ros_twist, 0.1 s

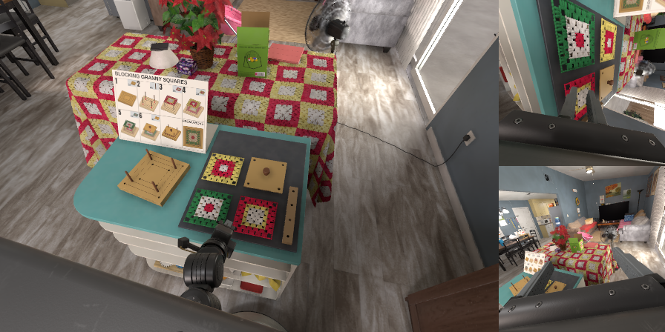R 466 -424 1402, 86 50 -7, 51 -86 6, 110. L 391 169 896, 77 6 -64, 63 -24 74, 19. Base. Camera 122 20 1585, 59 17 -79, 27 -96 0

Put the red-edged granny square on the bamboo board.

right_twist: {linear: {x: 0.000, y: 0.000, z: 0.000}, angular: {x: 0.00, y: 0.00, z: 0.00}}
right_gripper: {position: 0.110}
left_twist: {linear: {x: -0.023, y: -0.148, z: -0.041}, angular: {x: -0.53, y: -0.08, z: 0.39}}
left_gripper: {position: 0.019}
cmd_vel: {linear: {x: 0.000, y: 0.000}, angular: {z: 0.00}}
